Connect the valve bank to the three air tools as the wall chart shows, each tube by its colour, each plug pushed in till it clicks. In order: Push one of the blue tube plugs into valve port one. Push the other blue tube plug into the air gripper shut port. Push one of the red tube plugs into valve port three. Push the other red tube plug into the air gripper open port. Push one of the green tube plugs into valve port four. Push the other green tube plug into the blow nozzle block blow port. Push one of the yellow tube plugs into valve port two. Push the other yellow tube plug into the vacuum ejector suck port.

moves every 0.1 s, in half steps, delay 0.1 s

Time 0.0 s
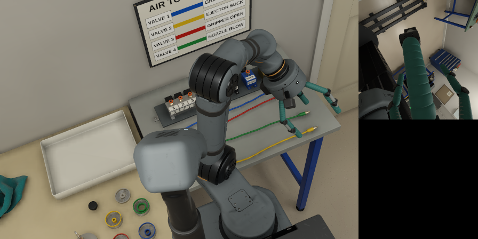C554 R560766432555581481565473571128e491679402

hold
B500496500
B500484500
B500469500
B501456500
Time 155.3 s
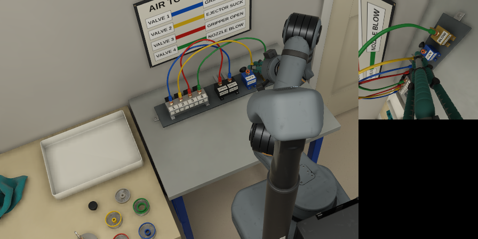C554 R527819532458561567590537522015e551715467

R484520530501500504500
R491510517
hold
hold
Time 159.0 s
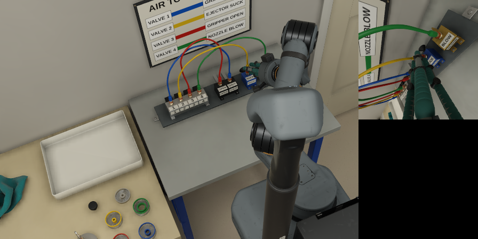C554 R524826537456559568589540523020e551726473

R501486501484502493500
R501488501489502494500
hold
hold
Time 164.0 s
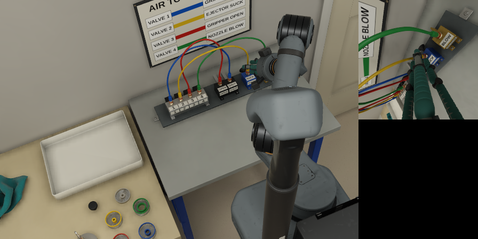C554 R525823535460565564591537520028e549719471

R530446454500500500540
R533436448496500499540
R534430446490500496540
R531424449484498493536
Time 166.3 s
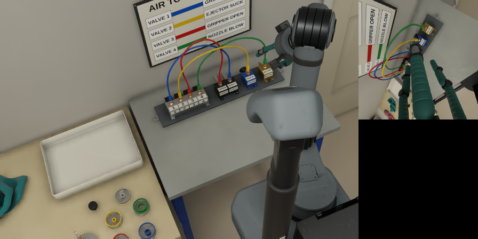C554 R539784513468580551595529514070e550683437

done
